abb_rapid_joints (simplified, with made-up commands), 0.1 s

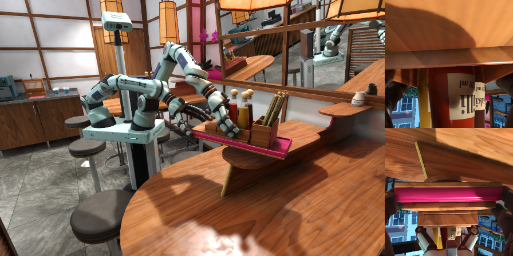R joints -59 80 23 39 -46 34 -85, 433 652 1174, 26 78 -57, -93 36 7, 139, tips 0 -81 177, 15 81 179, -15 79 179. L joints 53 14 14 88 -82 40 -29, 506 839 1210, 28 70 -66, -93 37 -1, 119, tips 0 72 177, 15 -69 178, -15 -69 178. Torso joints 577. Camera 1273 819 1483, -91 -22 -35, -22 97 -2
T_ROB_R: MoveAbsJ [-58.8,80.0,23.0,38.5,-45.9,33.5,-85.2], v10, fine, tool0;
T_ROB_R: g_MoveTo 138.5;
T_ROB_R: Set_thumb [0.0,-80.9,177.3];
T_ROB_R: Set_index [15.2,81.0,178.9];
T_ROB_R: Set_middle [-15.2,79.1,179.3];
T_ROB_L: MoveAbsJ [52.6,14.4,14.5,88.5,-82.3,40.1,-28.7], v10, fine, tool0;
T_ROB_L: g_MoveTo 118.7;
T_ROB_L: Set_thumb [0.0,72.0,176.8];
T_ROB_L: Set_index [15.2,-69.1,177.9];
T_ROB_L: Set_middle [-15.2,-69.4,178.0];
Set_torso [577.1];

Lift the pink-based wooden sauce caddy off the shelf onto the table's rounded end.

T_ROB_R: MoveAbsJ [-58.8,79.4,22.9,39.2,-46.0,33.5,-85.2], v50, fine, tool0;
T_ROB_R: g_MoveTo 124.0;
T_ROB_R: Set_thumb [0.0,-48.9,180.5];
T_ROB_R: Set_index [15.2,56.0,183.0];
T_ROB_R: Set_middle [-15.2,56.0,182.5];
T_ROB_L: MoveAbsJ [52.1,13.7,14.6,88.4,-82.3,41.4,-29.5], v100, fine, tool0;
T_ROB_L: g_MoveTo 103.8;
T_ROB_L: Set_thumb [0.0,40.7,176.9];
T_ROB_L: Set_index [15.2,-41.4,177.9];
T_ROB_L: Set_middle [-15.2,-41.5,178.0];
